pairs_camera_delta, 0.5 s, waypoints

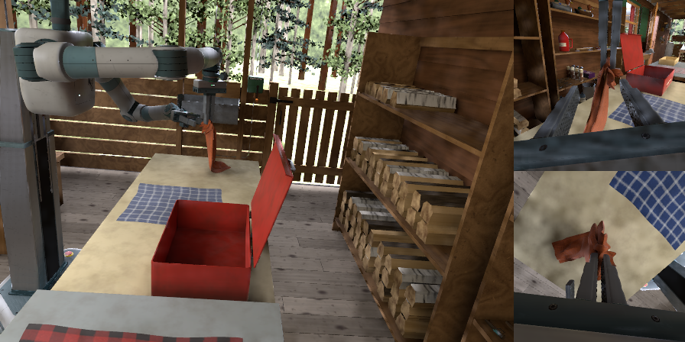R -203 -208 1558, -10 94 34, -82 11 -56, 7. L -241 -203 1636, 63 32 -71, -74 -2 -67, 69. Base. Camera 1386, 9 -94 -33

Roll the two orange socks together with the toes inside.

R: position x=+0 y=+0 z=+0 rotation rx=+0.0 ry=-0.1 rz=+0.0 grip=-2 | L: position x=+12 y=+7 z=-16 rotation rx=+0.0 ry=-0.2 rz=-0.2 | base forward=+0 left=+1 turn_left=+0.0
